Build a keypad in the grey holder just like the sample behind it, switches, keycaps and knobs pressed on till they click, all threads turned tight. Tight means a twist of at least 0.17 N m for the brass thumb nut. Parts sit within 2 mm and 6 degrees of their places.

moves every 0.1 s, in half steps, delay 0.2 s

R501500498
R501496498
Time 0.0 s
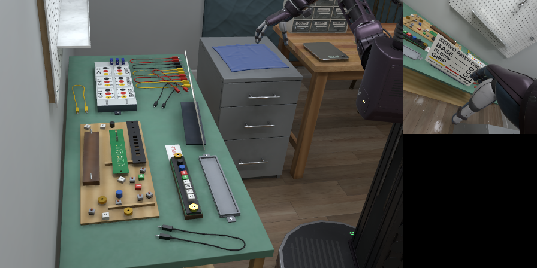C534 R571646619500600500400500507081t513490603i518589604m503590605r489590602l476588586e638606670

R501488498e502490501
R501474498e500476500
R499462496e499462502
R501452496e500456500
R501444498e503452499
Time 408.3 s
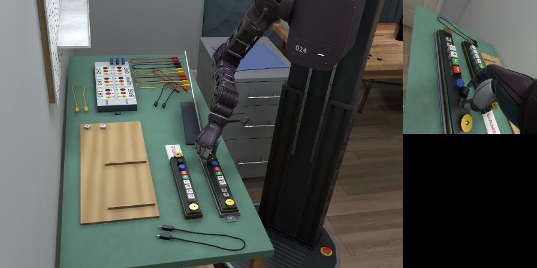C534 R522717538500600502447501415020t511516605i513560605m505536562r492533555l482533550e535668624

R501500496500502500500t502505499i500497499
R501496496498506499500t502509498i501492498m500500499r500501499l500500498
R501490496498512499500i501493499m500500498r500500498l501500498
R501482496498520499500t502508499m500500497r500500497
R502482494497524501500t502506499i500498500l501500498
R506488494499522502500t501505499i500496499m500500498r500500498
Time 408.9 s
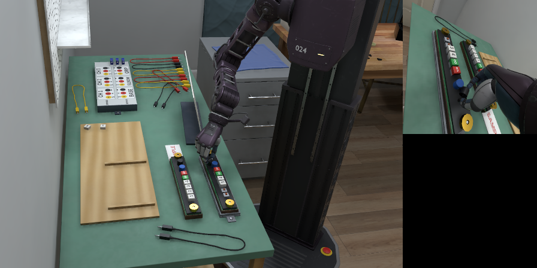C534 R522716538500600501443501418013t511520604i514554604m505536561r492534555l482533549e536669624

R508494494500516500500t500496501i499505501m500500502r500500502l500500501
R506496494m500500504r500500502
R504498495500504500500
Rr500500501l500500501
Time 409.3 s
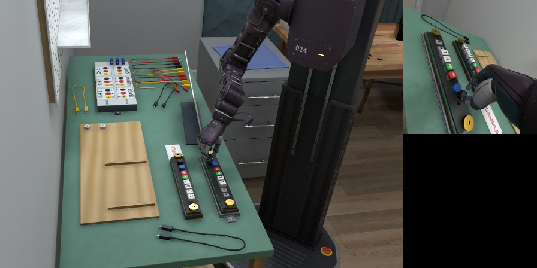C534 R523714537500600500432500427005t513526603i514552604m506536559r492533553l482533547e542672622

Rr500500501l500500501
hold
hold
hold
hold
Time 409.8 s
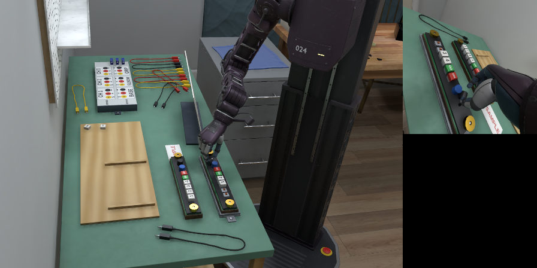C534 R523713537500600500431500428014t513521604i513558605m506536563r492533555l482533550e543673621

hold
R499504502
R499506504499500502500
R501510503
R502510501
R503512499
R501512498
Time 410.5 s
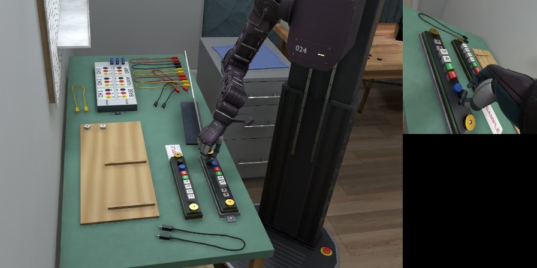C534 R523714537499600500431500428014t513521604i513558605m506536563r492533555l482533550e543673622

R501512498
R501510498
R502506501
R500504500
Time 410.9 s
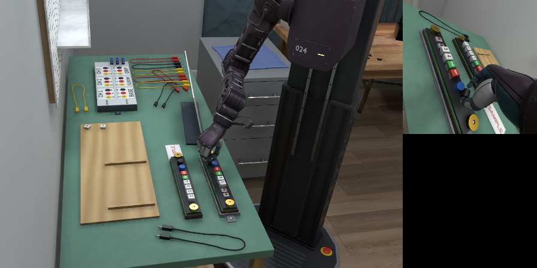C534 R523717537499600500431500428014t513521604i513558605m506536563r492533555l482533550e544673622

Re491496501
Rt499500501
hold
hold
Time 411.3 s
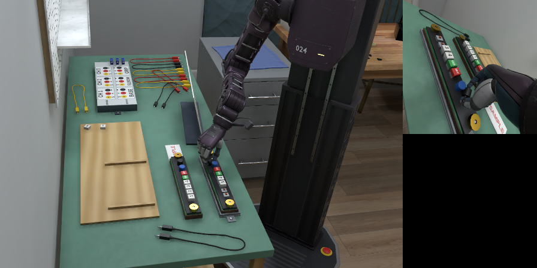C534 R523718537499600500431500428014t514521604i513558605m506536563r492533555l482533550e543673622

Rt498501500
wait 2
Rt499507499i500496500
hold
Ri500496500
Rt499505500i500496500
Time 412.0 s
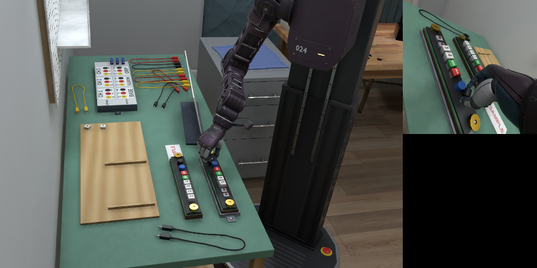C534 R523718537499600500431500428012t514522605i513556605m506536563r492533555l482533550e543672622

Rt499504500i500496500
Rt499502500i499500500
Rt499504499i501496499m500500499
Rt499508497i501491497m500500497r500500498l500500498
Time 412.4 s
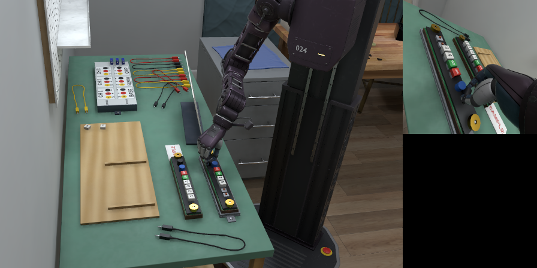C534 R523718537499600500431500428006t514526605i513553606m506536563r492533555l482533550e543672622

Rt499504498i501494498l501500498
Rt499505498i501493498m500500497r500500497
Rm500500497l501500498
R503500499t499506499i501494499r500500498
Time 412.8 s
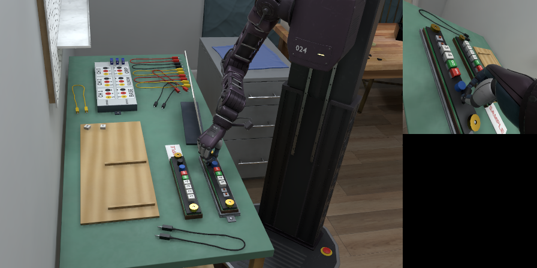C534 R523718537499600500431500428005t514527604i513553605m506536560r492533554l482533548e543672622

Rm500500498r500501498
hold
hold
Rl500501499
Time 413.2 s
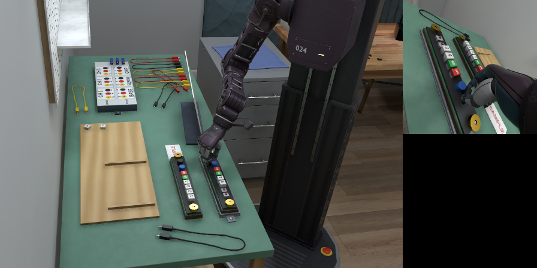C534 R523718537499600500431500428005t514527605i513553606m506536557r492534551l483533547e543673622

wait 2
R500498500
R500494500
R501488498
R503484499
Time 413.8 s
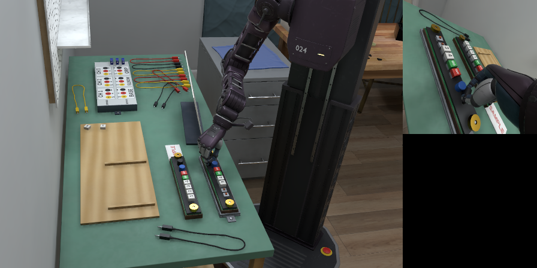C534 R523718537499600500431500428005t514527605i513553606m506536557r492534551l482534546e543672622

R503478499
R501472498
R501466498
R501466498
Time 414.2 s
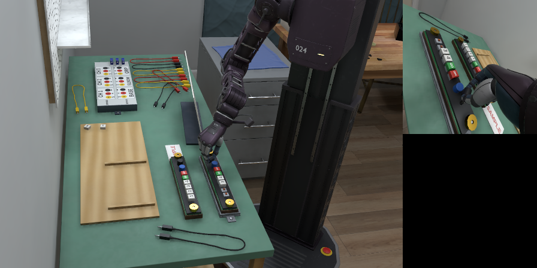C534 R523715537499600500431500428005t513527605i513553606m506536557r492534551l482534546e543672622

R501470498
R501480498
R501488498
hold
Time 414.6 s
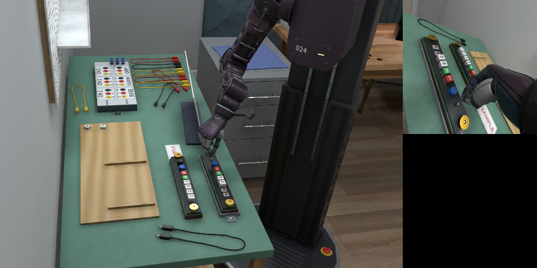C534 R523708537499600500431499428005t513527605i513553606m506536557r492534551l482534546e541672622

hold
hold
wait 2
B502502500
B507507500
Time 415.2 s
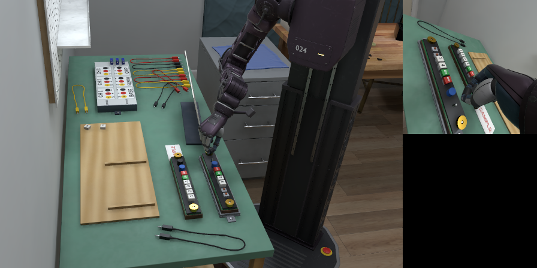C534 R523706537499600500431500428005t513527605i513553606m506536557r492534551l482534546e541672622

B515515500
B523523500
Rt501506498r500501499 B531531500
B538537500
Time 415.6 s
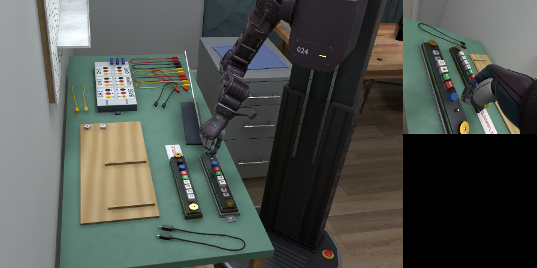C534 R524706532499600500431499428005t513527605i513553606m506536557r492534551l482534546e542672618

B542542500
B545545500
B548548501
B549548501
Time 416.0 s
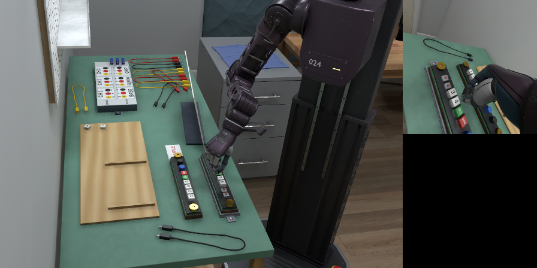C534 R529706510499600500431500428005t514527604i513553606m506536557r492535550l482534546e546672597

B548548500
B547546500
B543542500
B538537500
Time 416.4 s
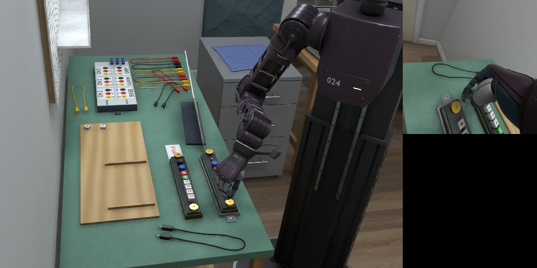C534 R535707481499600500431500428005t514527604i513553606m506536557r492535550l482534546e552672569

B532532500
B525525500
B517518500
B509509500
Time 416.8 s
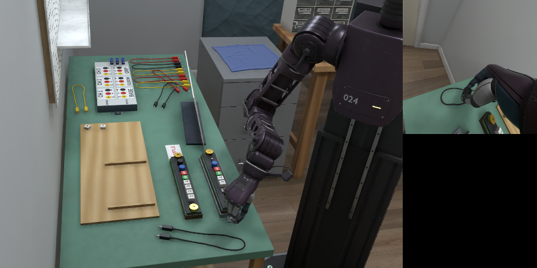C534 R539707460499600500431500428005t514527604i513553606m506536557r492535550l482534546e557672547

hold
hold
hold
hold
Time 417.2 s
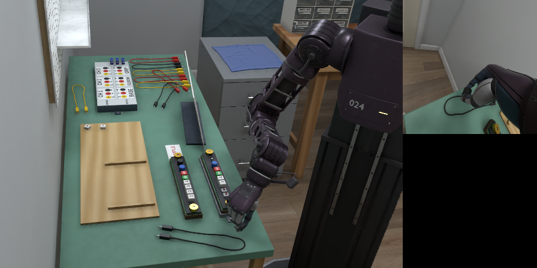C534 R541707456499600500431500428005t514527604i513553606m506536557r492535550l482534546e558672540

hold
hold
Re527510496
Rt501505499e553518492
